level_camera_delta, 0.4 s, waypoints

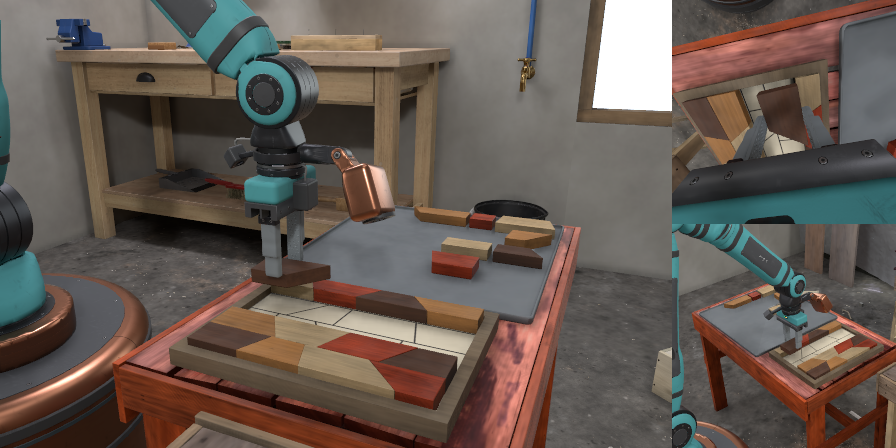R -71 286 741, 0 100 0, 41 -1 91, 50. Camera 926, 0 30 95, 100 1 0

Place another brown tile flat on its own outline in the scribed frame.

R498510497499502501490
